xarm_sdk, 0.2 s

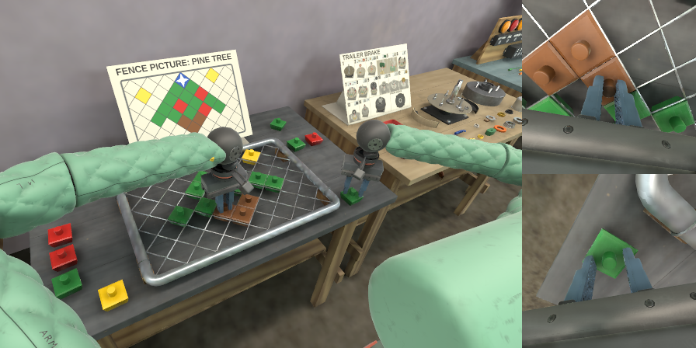R 445 -494 38, 0 0 -100, 82 57 0, 36. L 630 -126 60, 0 0 -100, 21 98 0, 16. Base. Camera 142 245 710, 53 -55 -65, -67 -73 7
right.set_servo_cartesian([445.0, -494.0, 38.4, -179.8, 0.0, 124.9])
right.set_gripper_position(280)
left.set_servo_cartesian([629.5, -126.4, 60.1, -179.9, 0.1, 167.6])
left.set_gripper_position(126)
base.move(0.0, 0.0, 0.0)

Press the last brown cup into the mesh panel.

right.set_servo_cartesian([444.9, -494.0, 38.4, -179.8, 0.0, 124.6])
left.set_servo_cartesian([629.2, -126.1, 63.4, -180.0, 0.0, 167.6])
left.set_gripper_position(2)
base.move(0.0, 0.1, 0.0)
